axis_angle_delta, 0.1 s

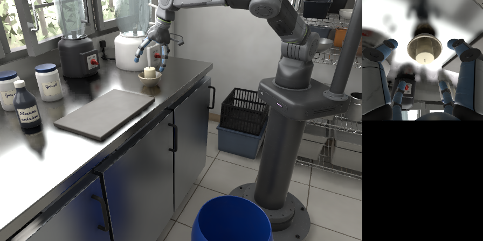R 600 -215 940, 32 -12 -94, 87 43 24, 134, tips 0 -75 146, 75 0 147, 0 75 147, -75 0 147. Camera 860 925 1297, -29 -82 -49, -95 33 1

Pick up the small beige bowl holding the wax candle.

position: 0.6 0.2 -1.8; rotation: -0.31 -0.95 0.04 0.5; gripper: 12.5; thumb: 0.0 0.7 0.0; index: -0.6 0.0 0.0; middle: 0.0 -0.6 0.0; ring: 0.6 0.0 0.0
